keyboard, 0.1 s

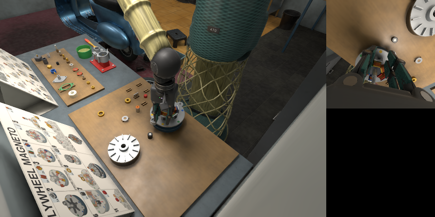R 18 550 466, 0 100 0, -95 0 30, 32. Base. Camera 655, 2 74 67, 100 -3 0

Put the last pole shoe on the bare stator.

> a9 r12 w14 q4 z8
